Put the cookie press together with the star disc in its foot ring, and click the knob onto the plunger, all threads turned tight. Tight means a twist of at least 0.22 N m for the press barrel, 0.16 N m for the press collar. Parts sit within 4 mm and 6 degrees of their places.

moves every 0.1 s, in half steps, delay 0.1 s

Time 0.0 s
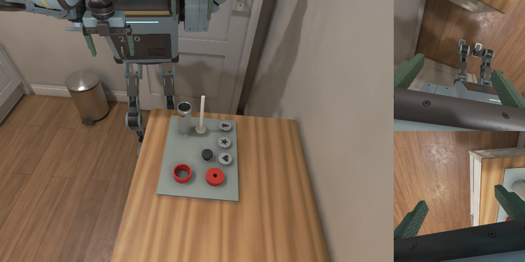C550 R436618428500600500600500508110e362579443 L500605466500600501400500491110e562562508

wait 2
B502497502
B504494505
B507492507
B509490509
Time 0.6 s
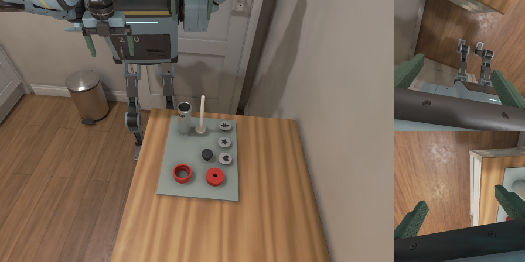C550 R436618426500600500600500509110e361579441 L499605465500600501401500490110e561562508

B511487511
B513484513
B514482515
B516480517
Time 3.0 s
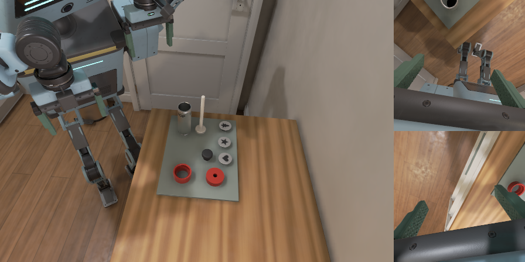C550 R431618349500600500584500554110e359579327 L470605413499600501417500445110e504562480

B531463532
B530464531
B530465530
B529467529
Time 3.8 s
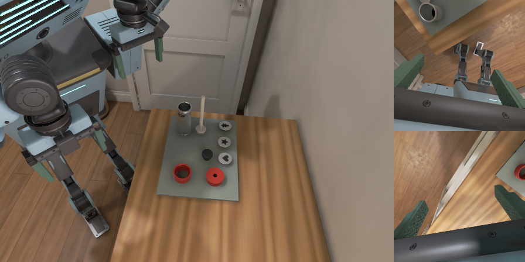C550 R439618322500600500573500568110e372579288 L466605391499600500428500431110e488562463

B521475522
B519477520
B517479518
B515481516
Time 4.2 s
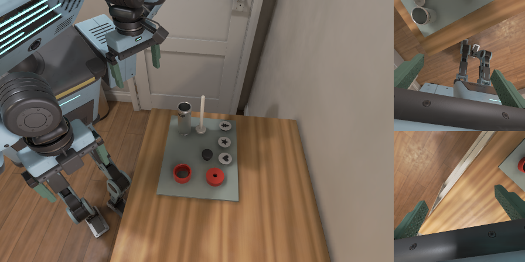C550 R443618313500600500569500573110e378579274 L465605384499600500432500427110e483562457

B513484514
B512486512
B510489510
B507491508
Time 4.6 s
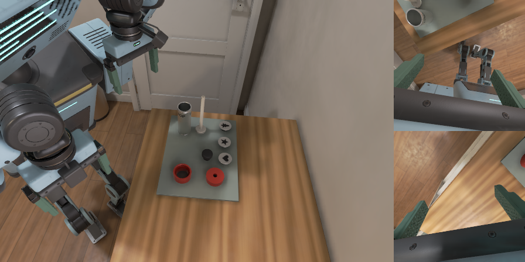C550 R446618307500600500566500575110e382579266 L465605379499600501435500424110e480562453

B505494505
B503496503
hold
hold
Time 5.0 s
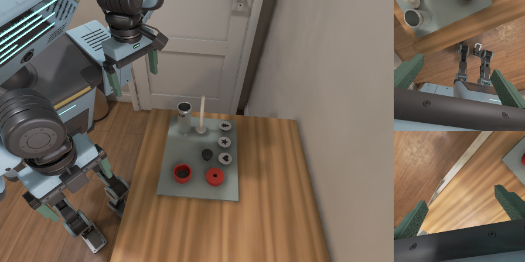C550 R447618305500600500565500576110e383579264 L465605378499600501436500423110e479562452

hold
R510514510507512496468 L507492501500486500500
R523532519517524491500 L520492502500468500460
R533550529527536490500 L541518503500450500460
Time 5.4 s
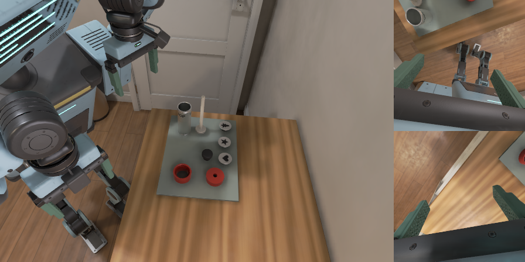C550 R449621308504600506571493570090e383581263 L467604378499600500445500417109e478562452

R542560537534544488500 L561548509500438500460
R548564540539548488500 L570562511500434500472
R548562543541548489500e500546477 L571564510499432499500
R546562541542548493500 L569564508499432499500
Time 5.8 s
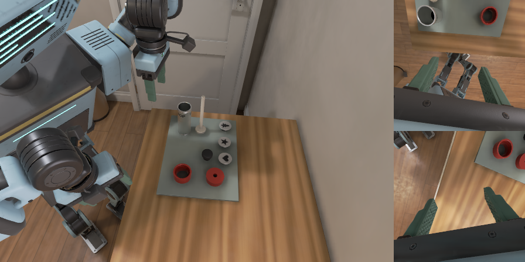C550 R459635316518594529589472537078e384591258 L481616380499600500490500400066e481567456

R546560541545546496500 L570564511500432500500
R548562540548544499500 L571564510500432500500
R548562540548542502500 L571562510500432497500
R546560539551540505500 L569562508500432497500
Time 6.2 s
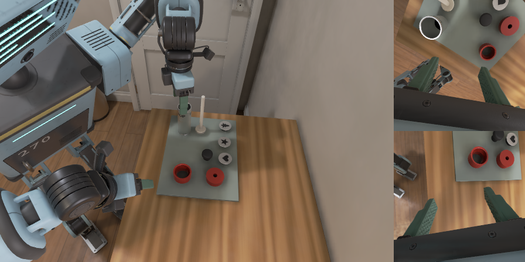C550 R469648325532580551594466494078e386605255 L496630382499600500541501409066e484571457

R545558540552538506500 L569564508499432499500
R546558539553536509500 L569564508499432499500
R546558539553532512500e516584507 L571564510499432499500
R542552534550526512500e514584511 L571562510499432499500
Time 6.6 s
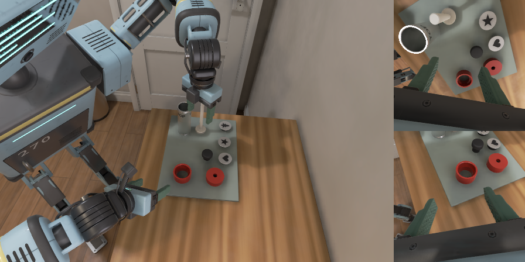C550 R479661333544559568589482459078e389622255 L511645384500600500580500441066e488574455

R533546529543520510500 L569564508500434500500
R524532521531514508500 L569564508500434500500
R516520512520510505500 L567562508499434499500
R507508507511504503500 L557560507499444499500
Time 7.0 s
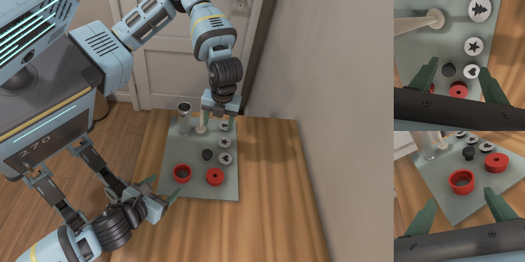C550 R484668338549544575584499446078e391636258 L526659386499600500599501487066e493576450

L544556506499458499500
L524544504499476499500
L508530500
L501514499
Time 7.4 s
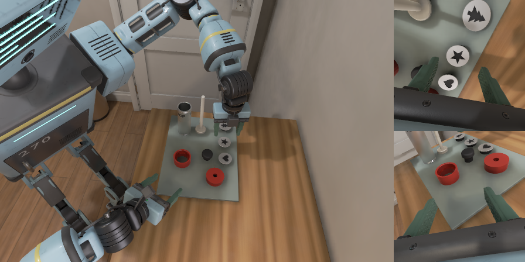C550 R485669338549543576584500446078e391638258 L532668387500600500600500508066e496579446

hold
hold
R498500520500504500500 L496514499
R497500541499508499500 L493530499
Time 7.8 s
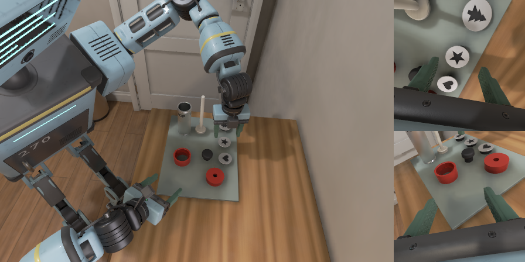C550 R484668340550542576584500445078e391637258 L532670386500600500600500507066e496580445

R494502558497512500500 L496540502
R493502562500512500500 L499540501
R493500551500510500500 L499532501
R495500531500506500500 L499522499500500500476
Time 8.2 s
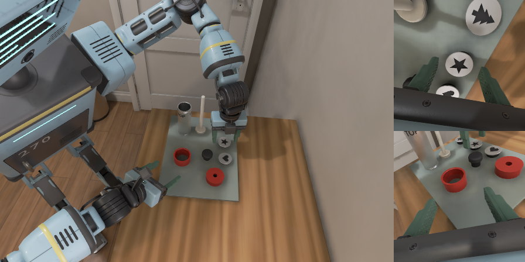C550 R483669352556543571579499439078e400619262 L531678387500600500600500507066e498582444

R497500511500504500500 L500510500
R499502501
hold
L499496499
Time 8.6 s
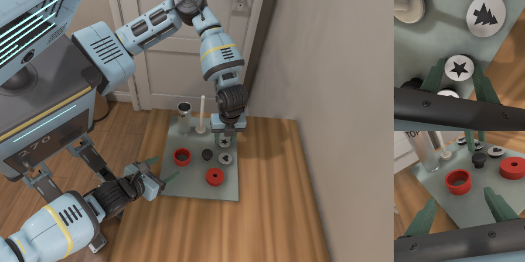C550 R483669353557543570578499437078e402612265 L531679387500600500600500507045e499583443

L496480499500492500500
L490460496500480500500
L464448482500462500500
L436450466500446503500e477456489
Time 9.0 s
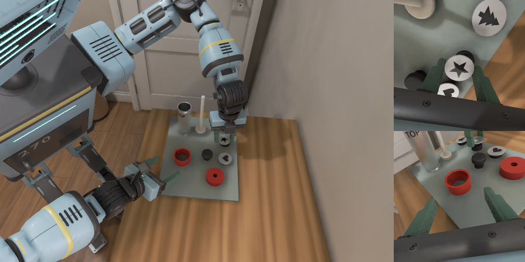C550 R483669353557543570578499437078e402612265 L527672385500600500597500523045e496578443

L414464454500438503500e484470488
L404480450500438500500e495488487
L400490451500440500500e504498484
L404492453499442501500e507502479
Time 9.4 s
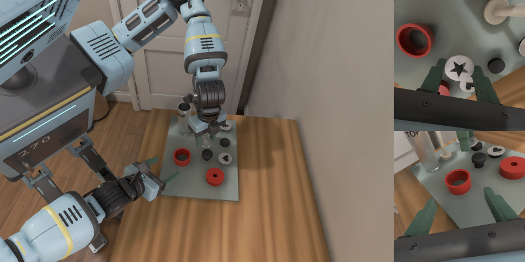C550 R483669353557543570578499437078e402612265 L508666375501600500578499563045e494574440

L418500458499448501500e512510476
L437508467500460503500e516516477
L466516481500478503500e517520483
L487524493499492501500e515520493
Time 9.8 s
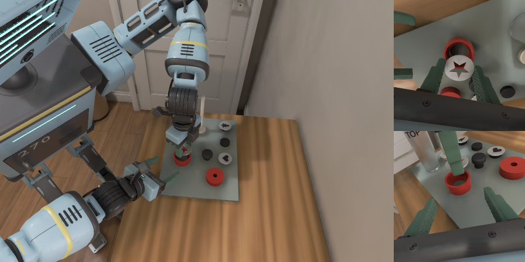C550 R483669353557543570578499437078e402612265 L494668368500600501557499582045e497576435

L499516499e508514500
hold
hold
L500500500
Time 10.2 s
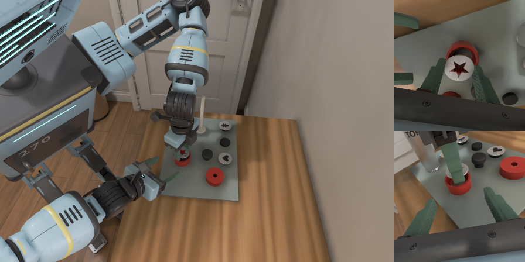C550 R483669353557543570578499437078e402612265 L494670368500600500556500583045e498578435

hold
L500512506
L499520510
L499522510
L499518504500500500511
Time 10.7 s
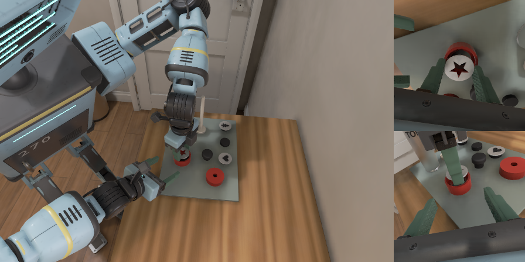C550 R483669353557543570578499437078e402612265 L494672369500600500556500583045e498579435

L500512500
hold
hold
L500498500500498500512
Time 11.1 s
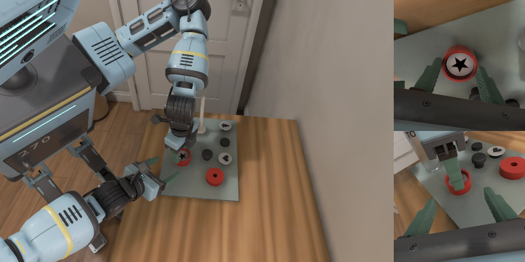C550 R483669353557543570578499437078e402612265 L494674369500600500556500583056e499580435

L500480500500488500500
R501500501 L500456500500476500500
R509506514 L500424500500462500500
R519514529 L500404506500450500500
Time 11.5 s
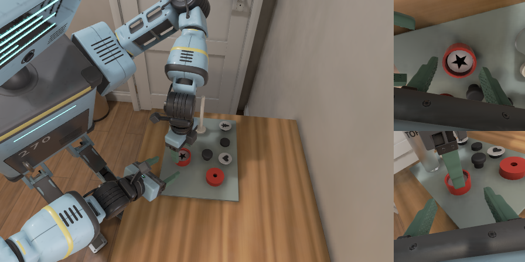C550 R483669354557543570578499437078e403612266 L494668369500600500545500589068e496575437

R532522547 L502400518500440500500e464466546
R541528556 L502406535500434500500
R539528554 L503426561500432500500
R532522542501500501500 L502450585500432500500
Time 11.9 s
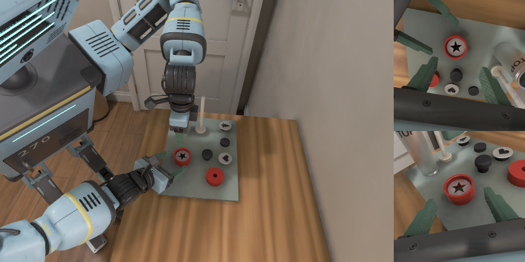C550 R490674364557543571578500438078e413614277 L494647374500600500501500600068e487569450

R522516529 L504470600500436500500
R516510518500500500467 L504486606500442500500
R510506510 L503502595501452501500e474568594
L503512572501464501500e485568568
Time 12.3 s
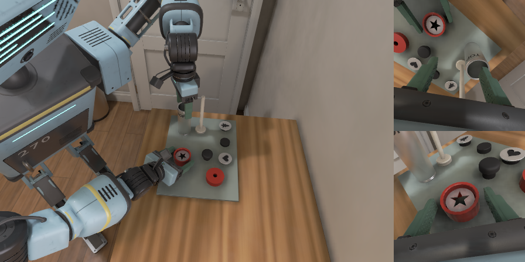C550 R495677370556543571578500438065e416619281 L495641395500600499456501590068e480580473

L502522538503480500500
L500524514
L500516503
L500506500500500500500
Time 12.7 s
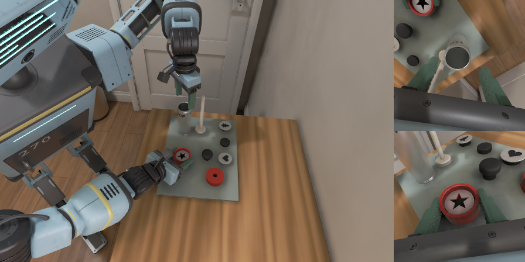C550 R495677370556543571578500438058e416619281 L495645402500600500445500584068e479586478

hold
hold
L498518493
L497536489
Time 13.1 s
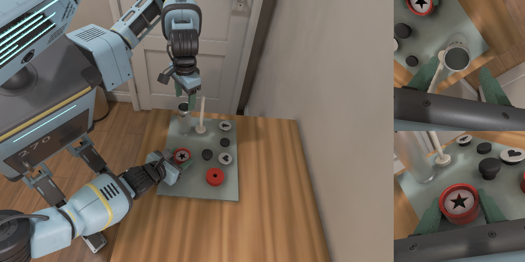C550 R495677370556543571578500438058e416619281 L495646402500600500445500584068e480586477

L498550490
L500554494
L500544500
L500528500499502499467
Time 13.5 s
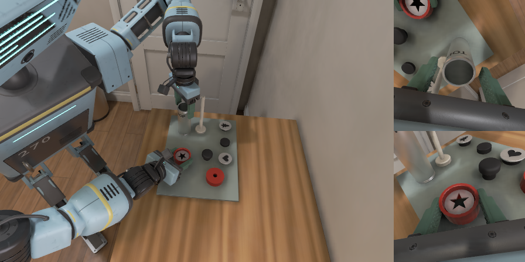C550 R495677370556543571578500438058e416619281 L494657401500600500445500584068e483588476

L500514500
L500504500501500499500
hold
L500496500500498500500
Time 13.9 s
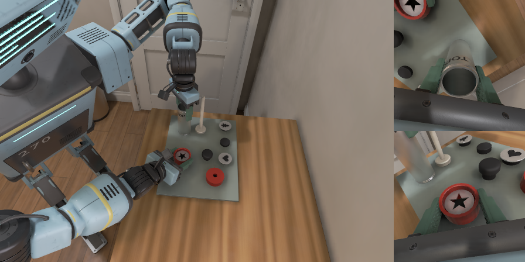C550 R495677370556543571578500438058e416619281 L494659401501600500446500584047e483588475

L499484499500494500500
L500468494500488500500
L501450473500474500500
L500444450499460501500
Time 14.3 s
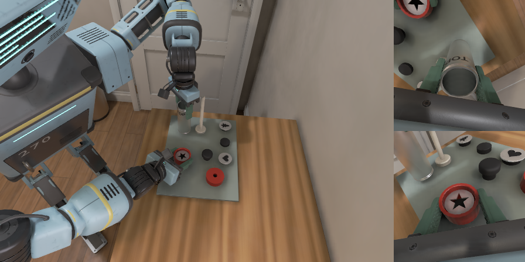C550 R495677370556543571578500438058e416619281 L494655400500600500440500580047e482583473

L500456425499454501500
L498474410499454501500
L499484405500456500500
L499490411497458500500e506452404
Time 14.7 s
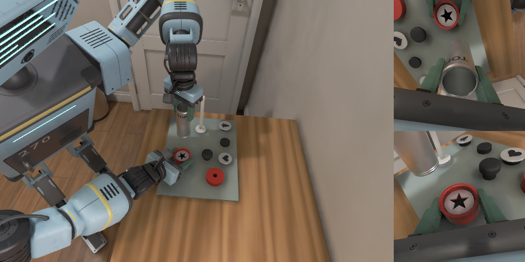C550 R495677370556543571578500438058e416619281 L494646383500600501417499555047e482565452

L498500429497466500500e515482429
L500512450497476500500e523502453
L501520476499486501500e519510474
L501518493e510508490
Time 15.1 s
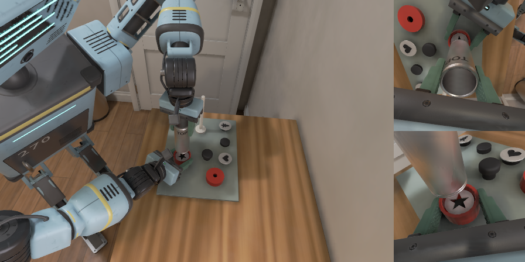C550 R495677370556543571578500438058e416619281 L494647370500600500406500535047e486564440

L500512500e504504498
hold
hold
hold
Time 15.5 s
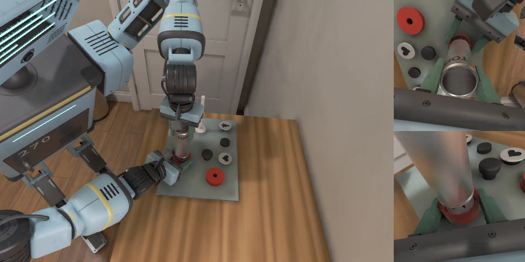C550 R495677370556543571578500438058e416619281 L494649370500600500406500534047e486564440

L500506500
L500514500
L500516500
L501514499
L501510499
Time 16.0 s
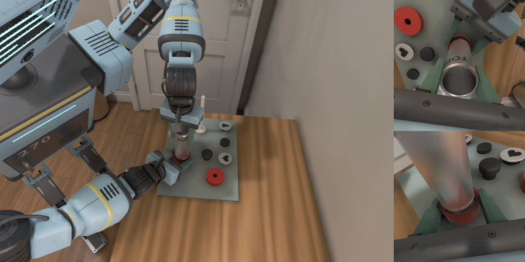C550 R495677370556543571578500438058e416619281 L494652370500600500406500534047e487565439

L500508500499504499500
L500506500499526499500
L500504500500554500500
L500504500500582500500
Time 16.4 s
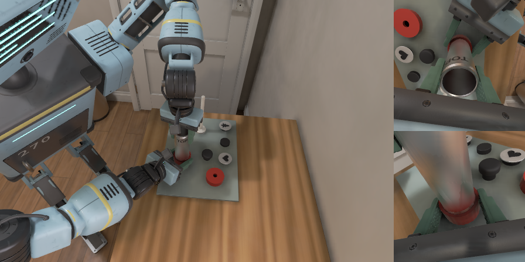C550 R495677370557542571578500438058e416619281 L494653369500600500411500546047e488566439

L500504500500600500500e524536515
L500504500500606500500
L500504500500608500500
L499504501500608500500
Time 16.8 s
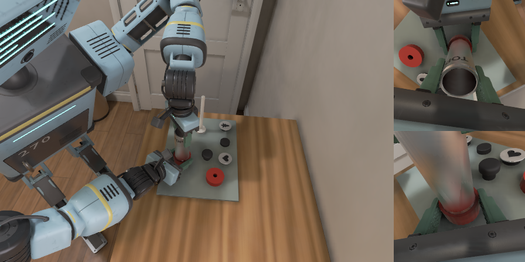C550 R495677370557542571578500438058e416619281 L494653369500600500464500593047e493573442

L499504501501610499500e519530509
L499504501501610499500
L500504503503608500500
L500504503503608500500
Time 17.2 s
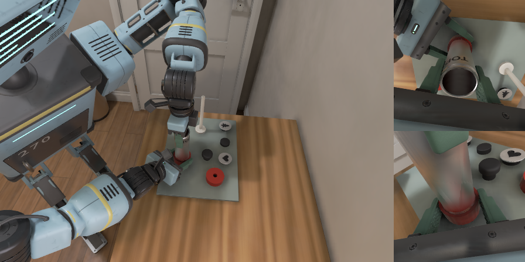C550 R495677370557542571578500438058e416619281 L494653369500600499542501591047e496578443

L500504503501610499500e513526504
L500504503503610497500
L500504503503608497500
L500504503503608497500e510520501
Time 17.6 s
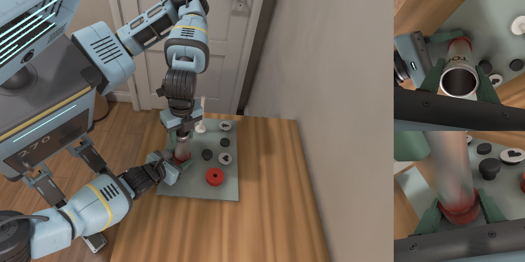C550 R495677370557542571578500438058e416619281 L494653369500600499594500533047e498583444

L503504503503610497500
L503504503503610497500
L503504503501608496500
L501504501501608496500e508518500
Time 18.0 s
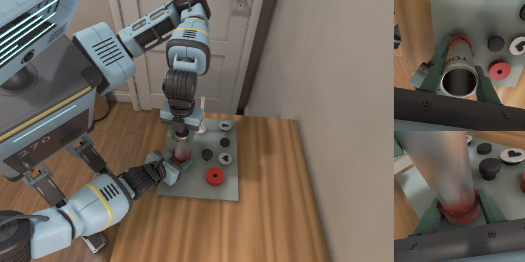C550 R495677370557542571578500438058e416619281 L494653369499600499589501455047e500586445

L501504501501610496500
L501504501501610496500
L501504501501608496500
L503504500500608497500e507516501
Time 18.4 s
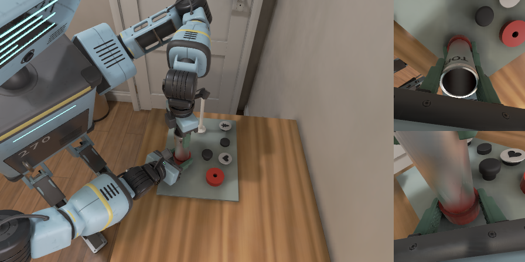C550 R495677370557542571578499438058e416619281 L494654369499600500530501405047e501589445

L503504500500610497500
L503504500498610496500
L503504500498608496500e504514504
L503504500498608496500
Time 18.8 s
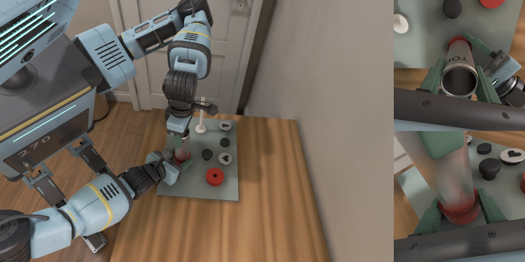C550 R495677370557542571578500438058e416618281 L494654369499600501452500412047e502592445

L503504500499606499500
L501504499499590499500e504514501
L501504499497566497500
L500504500497538497500
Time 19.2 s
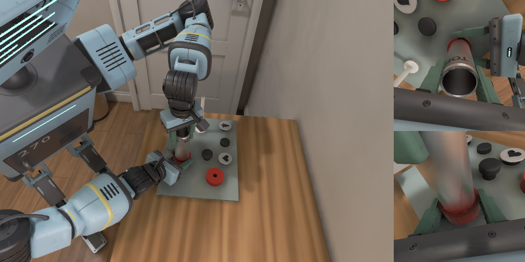C550 R495677370557542571578500438058e416619281 L494654369500600501407500464047e503594445

hold
hold
L500500500500500500500
hold
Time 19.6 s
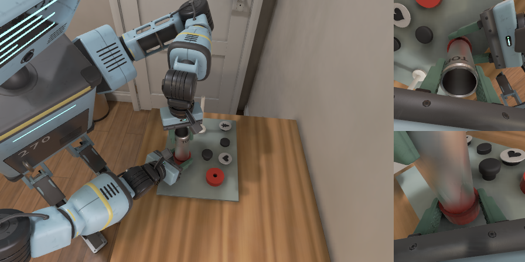C550 R495677370557542571578499438058e416618281 L494654369500600501403500474047e503594445

L500500500
hold
L500500500500498500510
L501502499499478499509
L501504499499452499500
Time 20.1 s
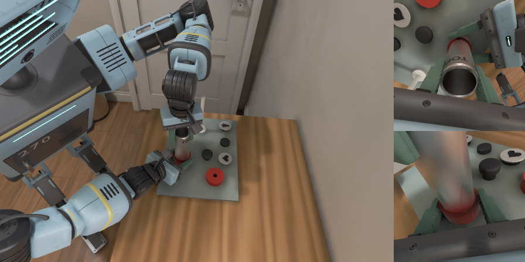C550 R495677370556542571578500438058e416619281 L494654369500600501404500471057e503594445

L500502500497424500500
L500500500499404501500e497494503
L500500500499394501500
L500502500500392500500
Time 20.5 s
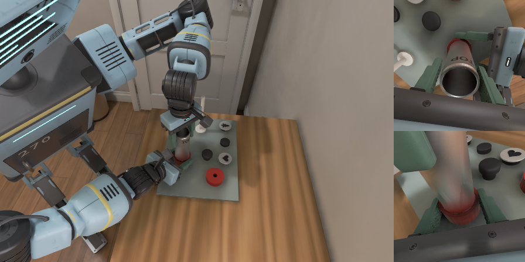C550 R495677370556542571578500438058e416619281 L494654369500600500437500422056e502592445

L500500500500392500500e496488499
L500500500499392501500
L500500500499390501500
L500500500499390501500e496488499
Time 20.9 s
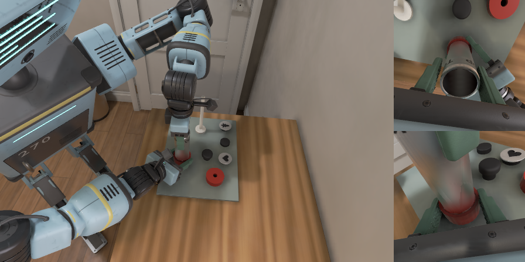C550 R495677370556542571578500438058e416619281 L494654369500600500513500401056e501589445

L500500500499392501500
L501500501499392501500
L500500500500392500500e494486500
L500500500500392500500
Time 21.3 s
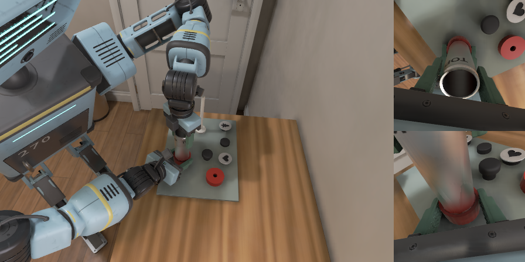C550 R495677370556542571578500438058e416619281 L494654369500600500581500441056e500586445

L500500500499392501500
L500498500499390501500
L500500500500390500500e493484496
L500500500500392500500
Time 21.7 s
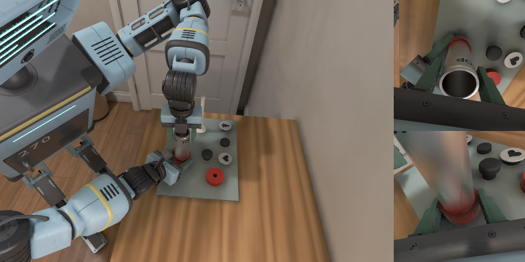C550 R495677370556542571578500438058e416619281 L494654369500600500598500519056e498582444

L500500500499408501500
L500500500500430500479
L500500500500480500500
L500500500500532500500
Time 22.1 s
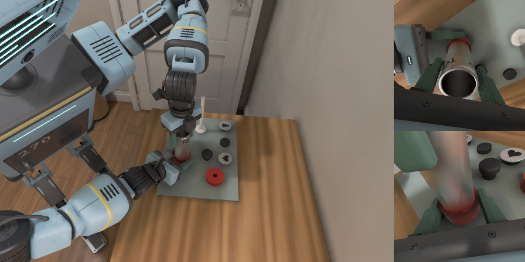C550 R495677370556542571578500438058e416619281 L494654369500600500571500571048e497579443

L501500501501570499500e510520504
L501500501501592499500
L500500500501602499500
L500500500501602499500
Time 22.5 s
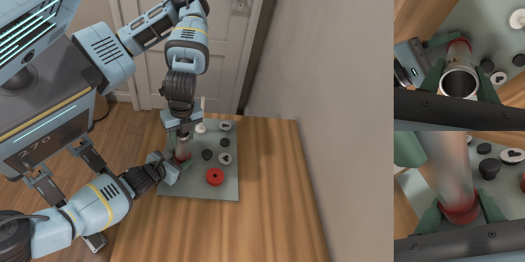C550 R495677370557542571578500438058e416619281 L494654369500600500597500523047e499583444

L500500500501604499500
L500500500501604499500e509518503
L500500500501604499500
L500500500501604499500
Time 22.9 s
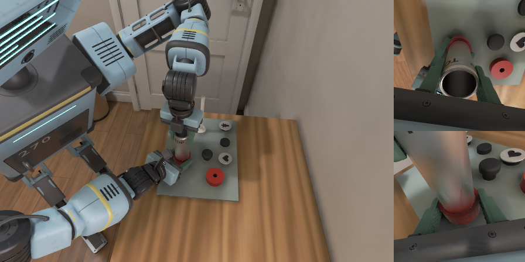C550 R495677370557542571578500438058e416619281 L494654369500600500586500449047e500587445

L500500500501604499500
L500500500501602499500e507514501
L500500500501602499500
L501500501500604497500
